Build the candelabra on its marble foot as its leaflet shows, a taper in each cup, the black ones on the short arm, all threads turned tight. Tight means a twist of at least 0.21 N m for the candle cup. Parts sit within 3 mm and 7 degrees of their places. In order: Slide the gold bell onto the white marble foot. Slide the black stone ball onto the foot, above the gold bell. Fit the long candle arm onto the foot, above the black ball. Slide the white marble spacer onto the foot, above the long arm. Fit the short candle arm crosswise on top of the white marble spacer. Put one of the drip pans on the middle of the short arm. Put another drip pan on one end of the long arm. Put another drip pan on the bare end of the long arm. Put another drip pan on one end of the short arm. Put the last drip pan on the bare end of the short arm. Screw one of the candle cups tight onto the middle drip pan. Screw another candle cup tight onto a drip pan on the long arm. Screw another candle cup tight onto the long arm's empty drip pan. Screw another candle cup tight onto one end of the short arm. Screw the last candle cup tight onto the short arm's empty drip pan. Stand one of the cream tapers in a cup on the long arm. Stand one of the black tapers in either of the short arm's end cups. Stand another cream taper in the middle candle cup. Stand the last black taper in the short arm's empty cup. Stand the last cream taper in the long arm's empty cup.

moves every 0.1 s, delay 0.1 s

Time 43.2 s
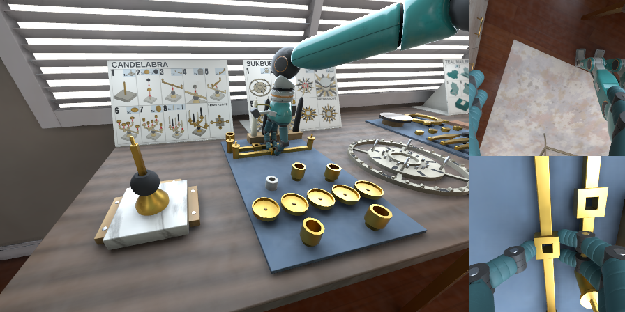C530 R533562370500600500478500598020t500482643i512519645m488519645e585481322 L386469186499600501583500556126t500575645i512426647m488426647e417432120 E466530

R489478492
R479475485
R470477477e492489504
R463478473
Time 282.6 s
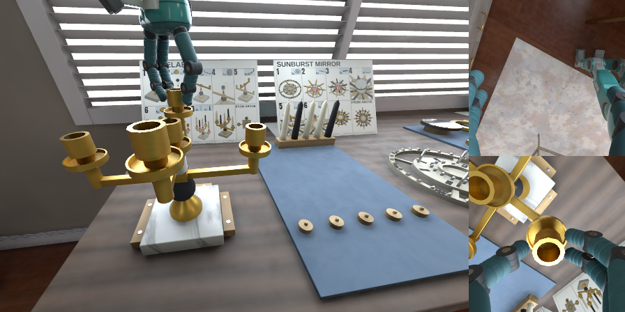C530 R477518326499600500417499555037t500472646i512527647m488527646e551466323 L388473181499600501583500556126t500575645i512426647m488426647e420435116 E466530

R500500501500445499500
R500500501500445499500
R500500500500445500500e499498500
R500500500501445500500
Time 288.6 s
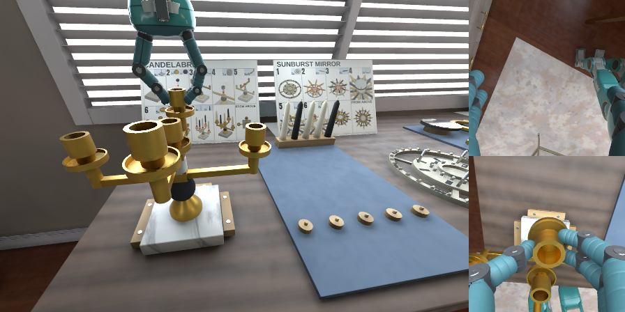C530 R476518326500600500596500529021t500481644i512520646m488519646e550466323 L388473181499600501583500556126t500575645i512426647m488426647e420435116 E466530

R500500500500490500500t500499500i500501500m500501500
R500500500500486500500t500498500i500502500m500502500
R500500500499477500500t500497500i500503500m500503500
R501500500499468500500t500497500i500504500m500504500
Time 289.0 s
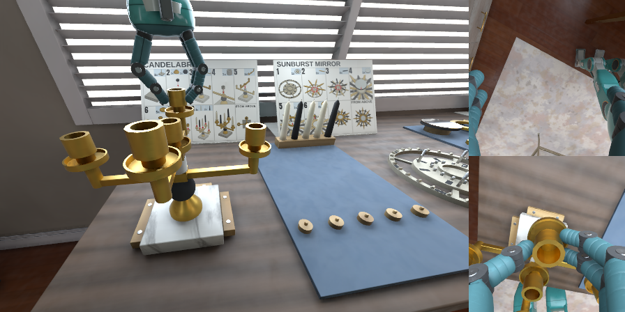C530 R476518326500600500589500546027t500478645i512522646m488521646e550465323 L388473181499600501583500556126t500575645i512426647m488426647e420435116 E466530

R501500499500457500500t500495500i500504500m500505500
R501500499500449500500
R501500499500446500500e501498500
R501500500500445500500
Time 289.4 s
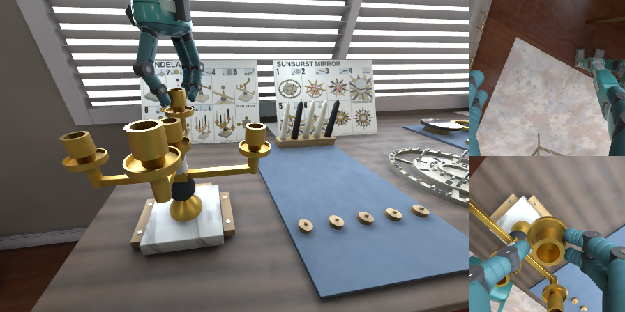C530 R477518326500600500541500591036t500473645i512526646m488526646e550466323 L388473181499600501583500556126t500575645i512426647m488426647e420435116 E466530

R501499500500444500500i500501500
R501500500500444500500
R500500500500445500500
R500500500500445500500e501499501
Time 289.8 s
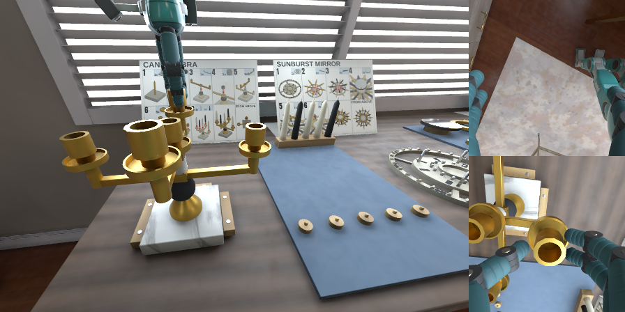C530 R477518326500600500461500592037t500472645i512527646m488527646e551466323 L388473181499600501583500556126t500575645i512426647m488426647e420435116 E466530

R500500501500445501500
R501500501500445500500
R501499501500445500500
R500500500500445500500e500498499
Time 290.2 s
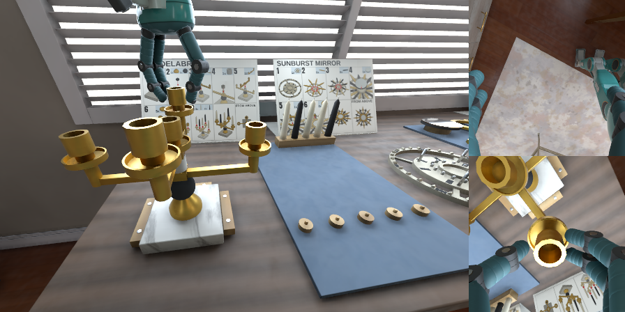C530 R477513332500600500406500533037t500472645i512527646m488527646e550462330 L389468186499600501583500556126t500575645i512426647m488426647e421430121 E466530

R500500501500445500500
R500500501500445500500
R500502501500445500500
R499500501500445500500
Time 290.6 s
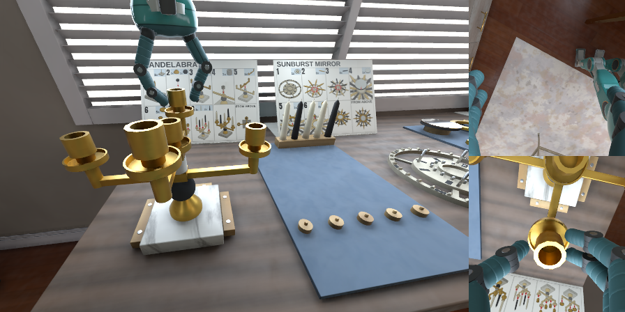C530 R477518327500600500412500453037t500472645i512527646m488527646e551467323 L388473181499600501583500556126t500575645i512426647m488426647e420435116 E466530

R499499500500445500500e499498500
R499500500500445500500
R499500500500445500500
R499500500500445500500
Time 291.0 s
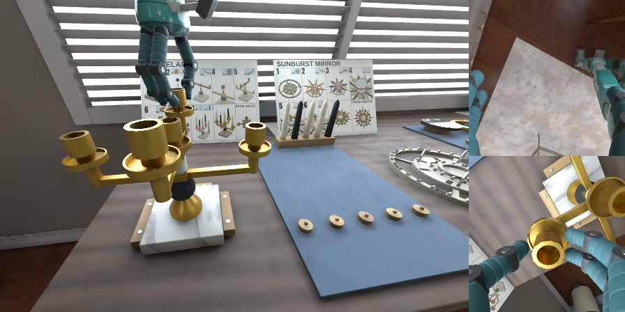C530 R477518327500600500475500403037t500472645i512527646m488527646e551467323 L388473181499600501583500556126t500575645i512426647m488426647e420435116 E466530

R499500500500445501500
R500500500500445501500e500498500
R500500500501444500500
R499499500501445500500
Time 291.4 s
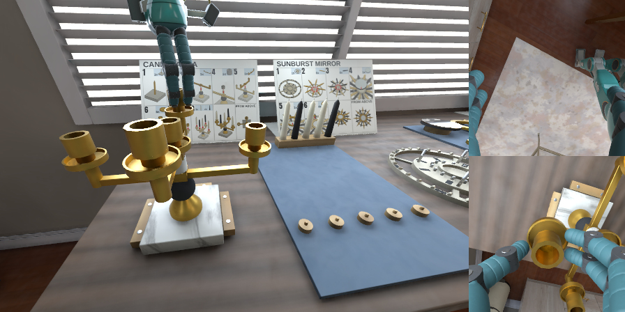C530 R477518327500600500554500416037t500472645i512527646m488527646e551467323 L388473181499600501583500556126t500575645i512426647m488426647e420435116 E466530

R499500499500450500500
R500500499500457500500
R500501499500469500500
R500500500500481500500
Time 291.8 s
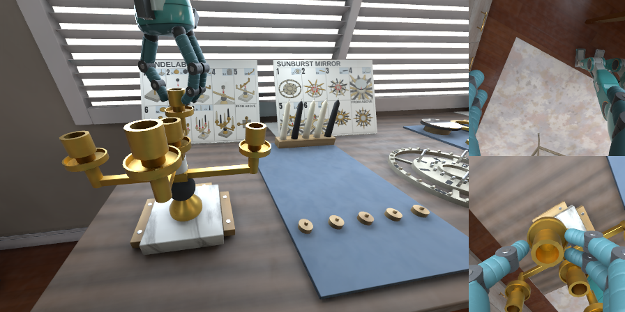C530 R477518327500600500595500470037t500472645i512527646m488527646e550468323 L388473181499600501583500556126t500575645i512426647m488426647e420435116 E466530

R500500500500491500500
hold
hold
hold
R500500500500503500500t500507500i500492500m500493500
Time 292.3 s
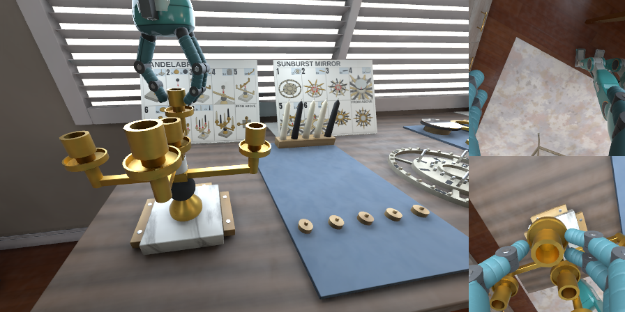C530 R477518327500600500598500482037t500472645i512527646m488527646e550468323 L388473181499600501583500556126t500575645i512426647m488426647e420435116 E466530

R500500500500507500500t500511500i500489500m500489500e500496500
R500500500500510500500t500511500i500489500
R500500500500514500500t500501500i500500499m500501500
R500500500500522500500t500511495i500492496m500494497
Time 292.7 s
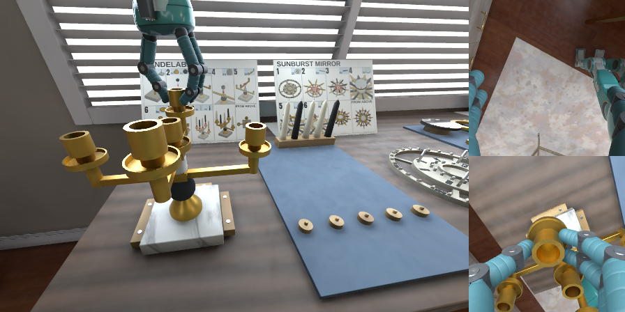C530 R477518327500600500596500473024t500479646i512520647m488520647e550467323 L388473181499600501583500556126t500575645i512426647m488426647e420435116 E466530

R500500500500532500500t500523488i500483492m500484493
R499500500500543500500t500528485i500478491m500479491
R499500500500551500500
R500499500500554500500t500527486i500476491m500478491e500497500
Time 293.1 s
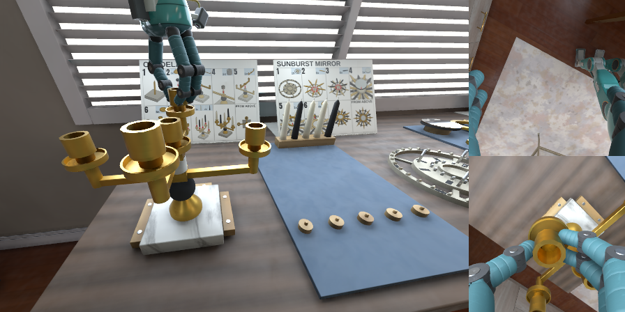C530 R477518327500600500574500433021t500481644i512520645m488519645e550467323 L388473181499600501583500556126t500575645i512426647m488426647e420435116 E466530

R500499499500555500500
R499499499500555500500
R499499499500555500500t500524489i500479492m500481493
R499499499500555500500t500527487i500477491m500478492e500498500
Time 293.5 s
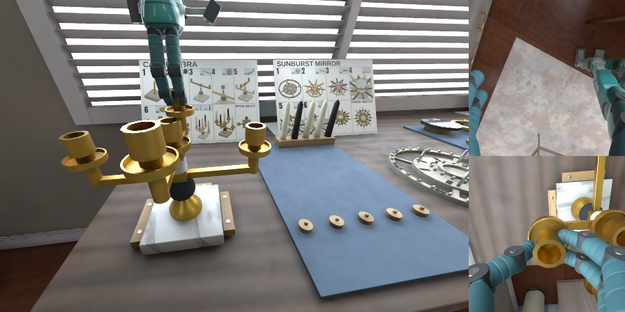C530 R477518327500600500501500400021t500481644i512520646m488519645e550467323 L388473181499600501583500556126t500575645i512426647m488426647e420435116 E466530

R499499499500555501500
R499499499500556501500
R499500499500556500500t500528486m500479491
R499500499500555500500e499497500
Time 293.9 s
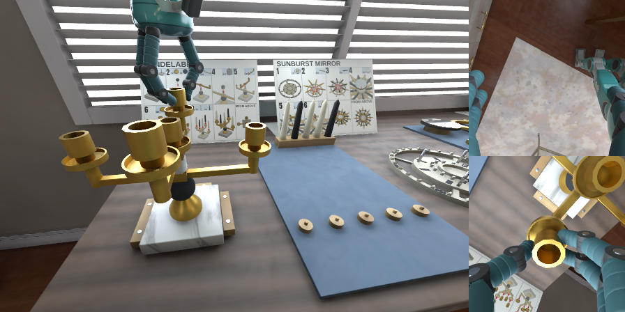C530 R477518327500600500427500432021t500481644i512519646m488518646e551467323 L388473181499600501583500556126t500575645i512426647m488426647e420435116 E466530

R499499500500555500500
R500499500500555500500
R500499500500555500500t500523490i500481493m500483494
R500499501500555500500t500522490i500482493
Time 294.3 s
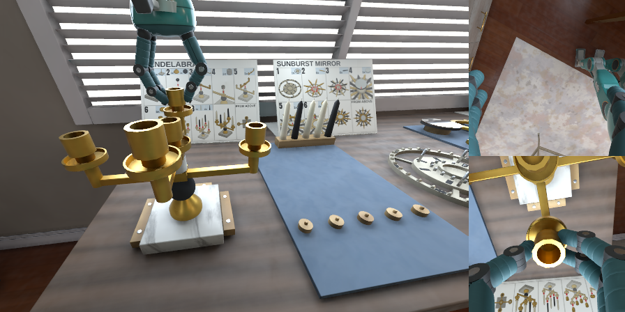C530 R477518327500600500400500507021t500481644i512519646m488518646e550466323 L388473181499600501583500556126t500575645i512426647m488426647e420435116 E466530

R500500501500555500500t500525488i500479492m500481492e500497500
R500500501500556500500t500528486i500477491m500479491
R500499500500556500500
R500499501500555500500
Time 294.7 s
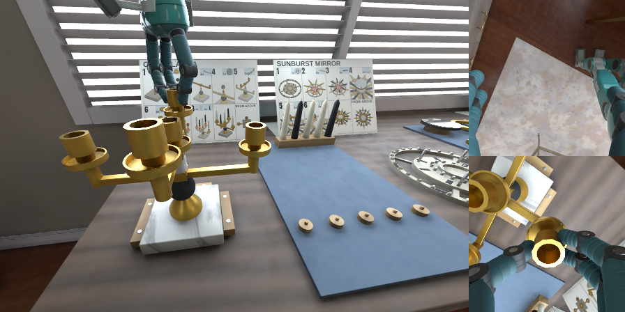C530 R477518326500600500438500578021t500480644i512519646m488518646e551466323 L388473181499600501583500556126t500575645i512426647m488426647e420435116 E466530

R500499501500555500500
R500499501500555500500e500497500
R500499501500555500500
R500499501500555500500
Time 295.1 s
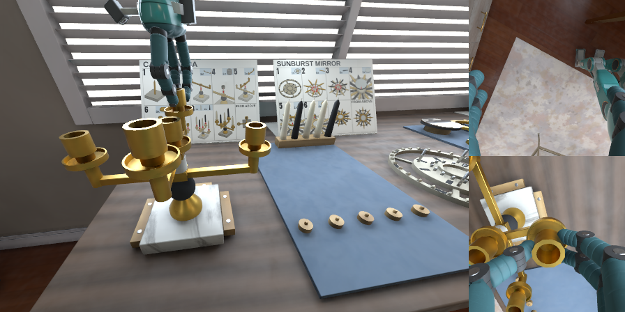C530 R477518326500600500515500599021t500480644i512519646m488518646e550466323 L388473181499600501583500556126t500575645i512426647m488426647e420435116 E466530

R500499501500554500500
R500499501500551500500e501497500
R500499501500544500500
R500499501500531500500
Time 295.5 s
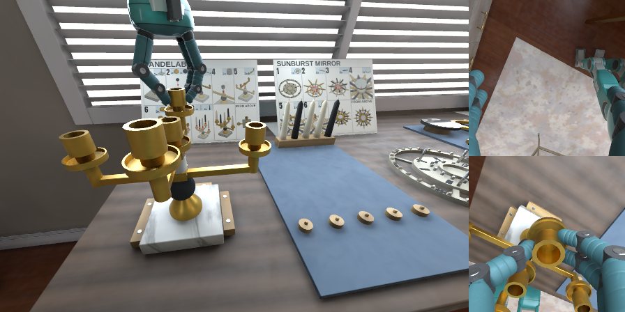C530 R476518326500600500581500558021t500481644i512519646m488518646e550466323 L388473181499600501583500556126t500575645i512426647m488426647e420435116 E466530

R500499501500519500500
R500499501500509500500
hold
hold
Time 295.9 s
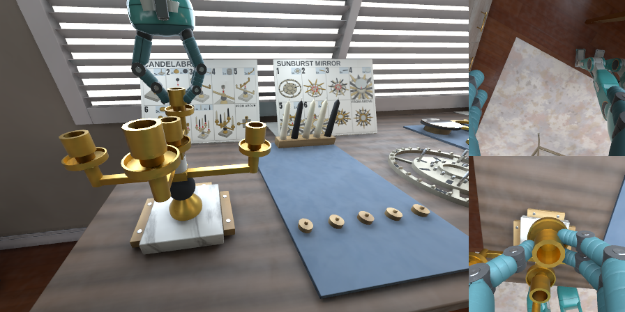C530 R476518326500600500596499529021t500481644i512519646m488518646e550465323 L388473181499600501583500556126t500575645i512426647m488426647e420435116 E466530

R500500501500497501500t500522490i500483493m500484494
R500500501500493501500t500508497i500494498m500494498
R501499501500489500500t500499500i500501500m500501500
R501499500500486500500t500498500i500502500m500502500
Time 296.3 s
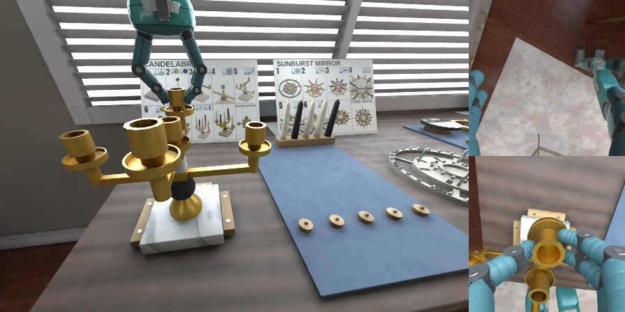C530 R476518326500600500594500533022t500480645i512519646m488519646e551466323 L388473181499600501583500556126t500575645i512426647m488426647e420435116 E466530

R500499500500478500500t500497500i500503500m500503500
R500500499499468500500t500497500i500504500m500504500
R501501499500457500500t500495500i500505500m500506500e500499500
R501501499500449500500
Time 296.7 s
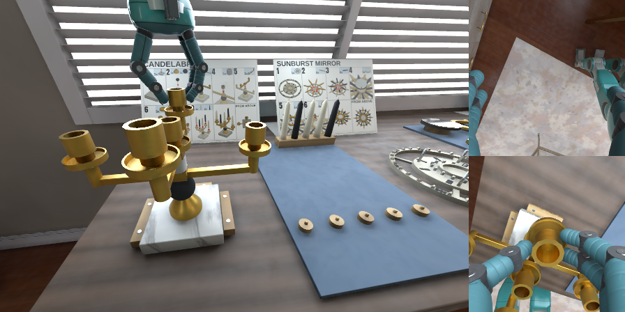C530 R476518326500600500578500562029t500476645i512523646m488522646e551466323 L388473181499600501583500556126t500575645i512426647m488426647e420435116 E466530

R501499499500446500500
R501500499500445500500
R501500500500445500500
R501500500500445500500e500498500
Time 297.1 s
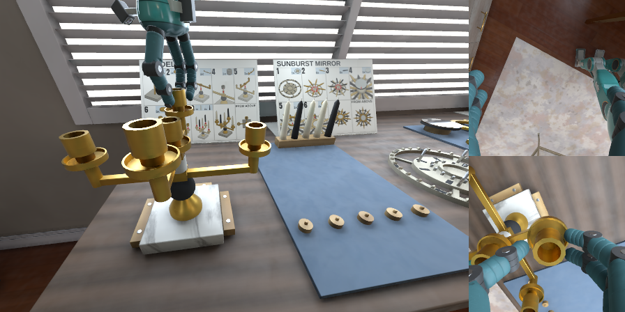C530 R477518326500600500511500599037t500472645i512526646m488527646e551466323 L388473181499600501583500556126t500575645i512426647m488426647e420435116 E466530

R500500500500445500500
R500500501500445500500m500500501
R501500501500445500500
R501500501500445500500e501499500
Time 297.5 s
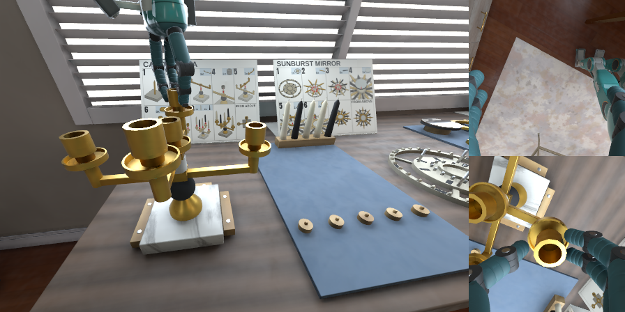C530 R477518326500600500435500576037t500472645i512526646m488527646e551466323 L388473181499600501583500556126t500575645i512426647m488426647e420435116 E466530

R500500501500445500500
R500499501500444500500
R500500500500445500500
R500500501500445501500e501499500
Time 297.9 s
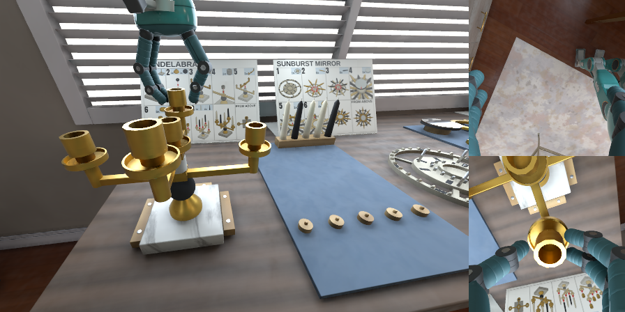C530 R477518327500600500400500503037t500472645i512526646m488527647e551467323 L388473181499600501583500556126t500575645i512426647m488426647e420435116 E466530

R499500501500445501500
R499500501500444500500
R500501500500445500500
R499500500500445500500
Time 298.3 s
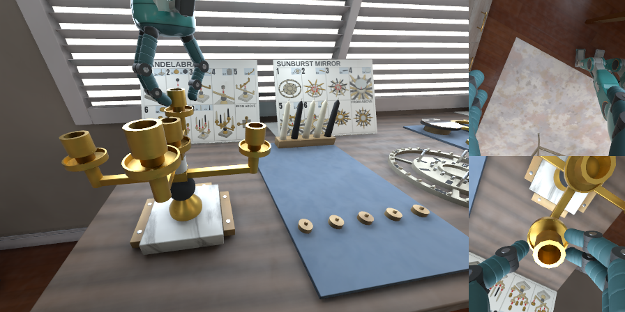C530 R477518327500600500430500428037t500472645i512526646m488527647e551467323 L388473181499600501583500556126t500575645i512426647m488426647e420435116 E466530

R499500500501445500500e499497500
R499500500501445500500
R499499500500445500500
R499500500500445500500
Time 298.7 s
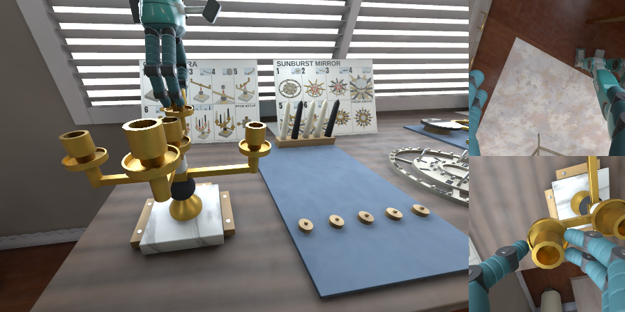C530 R477518327500600500506500400037t500472645i512526646m488527647e551467323 L388473181499600501583500556126t500575645i512426647m488426647e420435116 E466530

R499500500500445500500
R500500499500445500500e500498500
R500500499500449500500
R500500499500456500500
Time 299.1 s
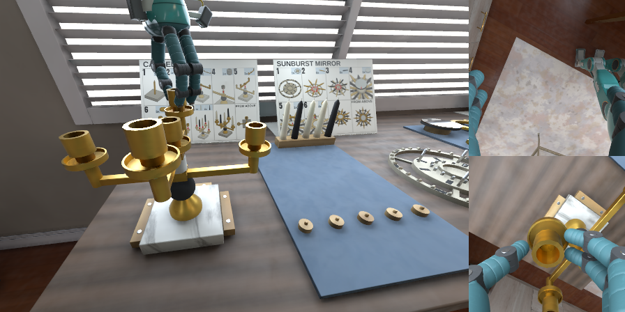C530 R477518327500600500577500436037t500472645i512526646m488527647e550467323 L388473181499600501583500556126t500575645i512426647m488426647e420435116 E466530

R500500500500469500500
R500500500500481500500
R500500500500491500500
hold
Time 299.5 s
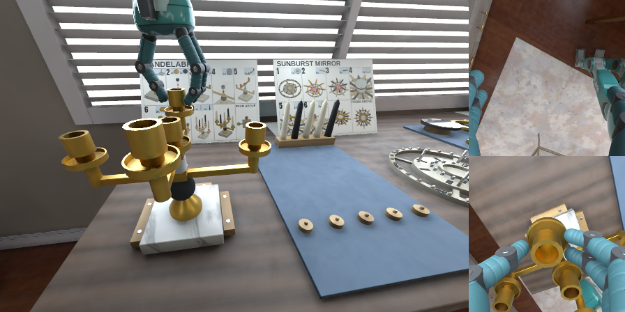C530 R477518327500600500598500480037t500472645i512526646m488527647e550467323 L388473181499600501583500556126t500575645i512426647m488426647e420435116 E466530

hold
R500500500500504500500t500503501i500497501m500495500
R500500500500508500500t500511501i500489501m500487500
R500500500500511500500t500511500i500488500
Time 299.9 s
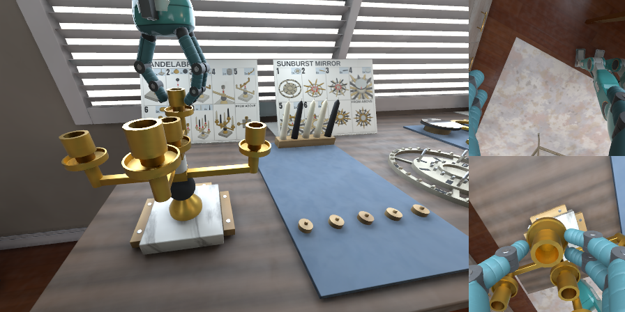C530 R477518327500600500598500480036t500472645i512526646m488526647e550467323 L388473181499600501583500556126t500575645i512426647m488426647e420435116 E466530

R500500500500515500500t500504499i500498499m500498499
R500500500500523500500t500508496i500495497m500494497
R500500500500532500500t500520491i500486494m500485493e501497500
R500500500500542500500t500530484i500477490m500475489
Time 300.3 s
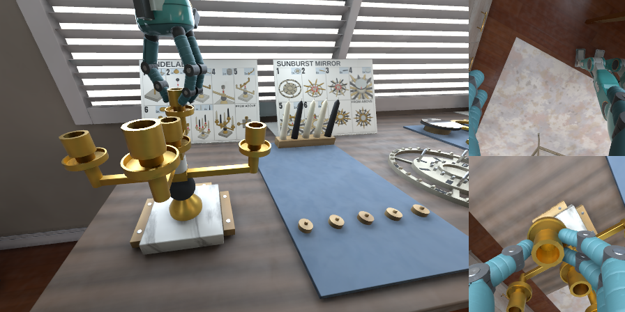C530 R477518327500600500590500457025t500478645i512520647m488520647e550468323 L388473181499600501583500556126t500575645i512426647m488426647e420435116 E466530

R500500500500550500500m500476490
R500499500500555500500i500477491m500476490
R500499499500556500500t500528486
R499499499500555500500e500497500
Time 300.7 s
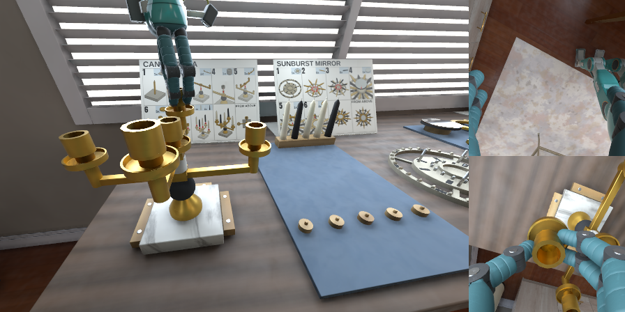C530 R477518327500600500541500409021t500480644i512519646m488519646e550467323 L388473181499600501583500556126t500575645i512426647m488426647e420435116 E466530

R499499499500555500500
R499499499500555500500
R499499499500555500500
R499499499500555500500
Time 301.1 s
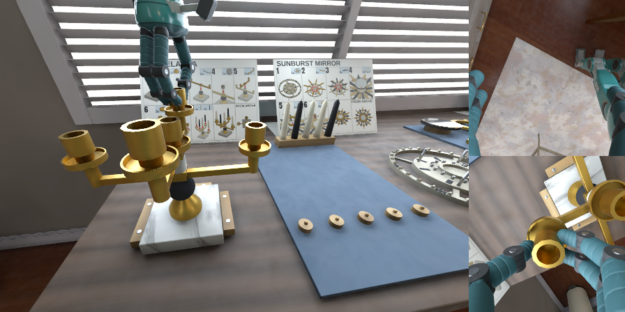C530 R477518327500600500460500408021t500480644i512519646m488518646e550467323 L388473181499600501583500556126t500575645i512426647m488426647e420435116 E466530

R499499499500555500500e500497500
R499499499500555500500
R499499499500555500500
R499499500500555500500
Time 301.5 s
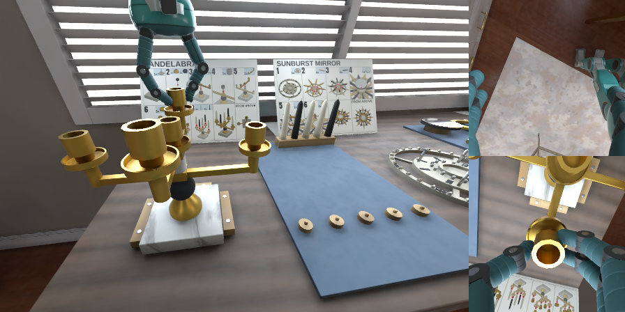C530 R477518327500600500405500467021t500480644i512519646m488518646e550467323 L388473181499600501583500556126t500575645i512426647m488426647e420435116 E466530

R499499500500556500500
R499499500500556500500e499497499
R499499500500553500500
R499499500500542500500
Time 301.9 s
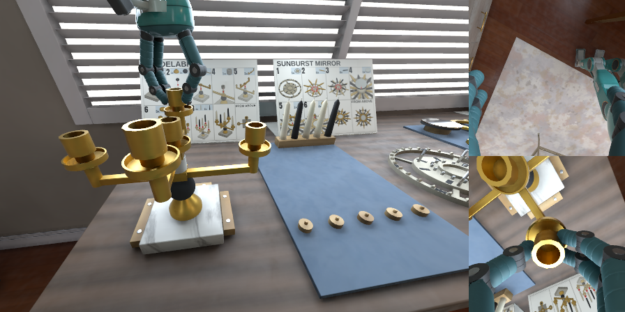C530 R477518326500600500412500547021t500480644i512519646m488518646e551467323 L388473181499600501583500556126t500575645i512426647m488426647e420435116 E466530

R500500501500529499500
R500499501500523499500
R500499501500521500500
R500499500500521500500
